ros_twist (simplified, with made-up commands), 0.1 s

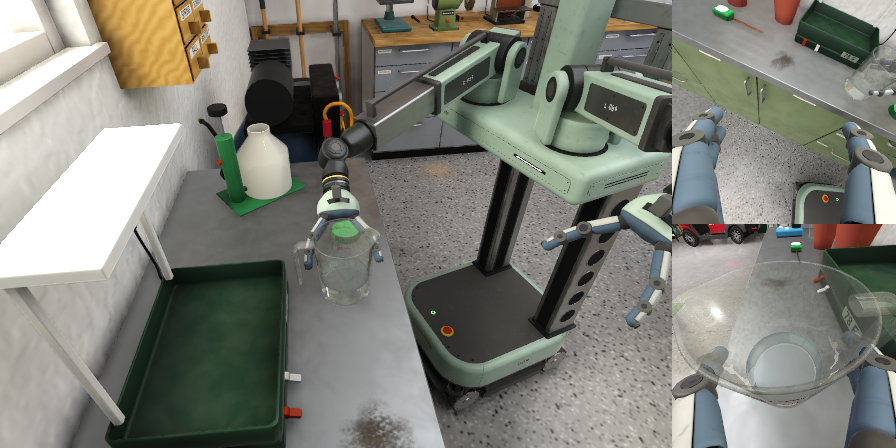R 685 233 981, 26 83 -50, 96 -29 0, 126, tips 0 -72 146, 12 71 147, -12 71 147. L 416 540 1101, 74 -4 -68, 7 -99 14, 126, tips 0 75 145, 12 -74 147, -12 -74 147. Camera 896 791 1537, -27 -74 -62, -93 37 -4

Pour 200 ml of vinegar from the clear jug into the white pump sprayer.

right_twist: {linear: {x: 0.000, y: 0.000, z: 0.000}, angular: {x: 0.00, y: 0.00, z: 0.00}}
right_gripper: {position: 0.126}
right_thumb: {thumb_x: 0.000, thumb_y: 0.000, thumb_z: 0.000}
right_index: {index_x: 0.000, index_y: 0.000, index_z: 0.000}
right_middle: {middle_x: 0.000, middle_y: 0.000, middle_z: 0.000}
left_twist: {linear: {x: 0.000, y: 0.000, z: 0.000}, angular: {x: 0.00, y: 0.00, z: 0.00}}
left_gripper: {position: 0.126}
left_thumb: {thumb_x: 0.000, thumb_y: 0.000, thumb_z: 0.000}
left_index: {index_x: 0.000, index_y: 0.000, index_z: 0.000}
left_middle: {middle_x: 0.000, middle_y: 0.000, middle_z: 0.000}
